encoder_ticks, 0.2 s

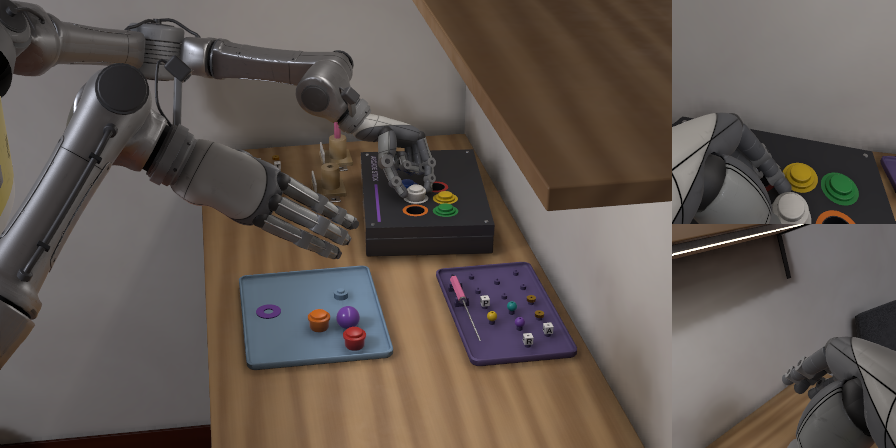R joints 20 77 17 132 -122 88 -72, 534 -350 1123, 60 45 -66, 61 -79 2, 104, tips 9 -10 133, 25 112 135, 7 113 135, -11 113 131. L joints 42 57 -41 80 -117 38 -118, 752 268 837, 22 -58 -78, -93 -38 2, 19, tips 14 -25 134, 16 -71 136, 7 -48 68, -11 -46 61. Torso joints 657. Base. Camera 488 -1433 1680, 6 88 -47, 100 -9 -2
2276,2922,2246,3550,664,3045,1226,104,9,-10,133,25,112,135,7,113,135,-11,113,131,2528,2697,1584,2954,717,2484,704,19,14,-25,134,16,-71,136,7,-48,68,-11,-46,61,657,0,0,2048

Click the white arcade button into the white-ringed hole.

2276,2922,2246,3550,664,3045,1226,104,9,-10,133,25,112,135,7,113,135,-11,113,131,2527,2695,1583,2953,715,2483,704,20,14,-24,134,16,-72,136,7,-48,68,-11,-45,61,657,0,0,2048
